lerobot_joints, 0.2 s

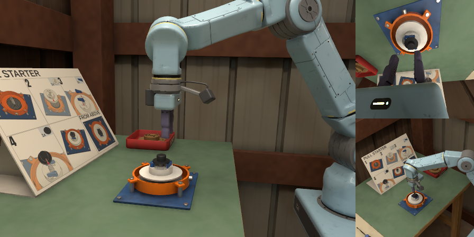R joints -15 29 13 82 -31 82 6, 558 217 136, 0 0 -100, 1 100 0, 36. Torso joints 378. Base. Camera 445 793 275, 15 -97 -18, -99 -15 3
{"j1.pos": -14.9, "j2.pos": 28.9, "j3.pos": 13.5, "j4.pos": 82.5, "j5.pos": -30.7, "j6.pos": 82.4, "j7.pos": 6.1, "grip.pos": 50, "t1.pos": 378.1, "forward.pos": 0.0, "left.pos": 0.0, "turn_left.pos": 0.0}

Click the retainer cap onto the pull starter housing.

{"j1.pos": -15.3, "j2.pos": 24.1, "j3.pos": 13.9, "j4.pos": 85.9, "j5.pos": -30.4, "j6.pos": 84.3, "j7.pos": 6.2, "grip.pos": 50, "t1.pos": 378.1, "forward.pos": 0.1, "left.pos": 0.1, "turn_left.pos": 0.0}
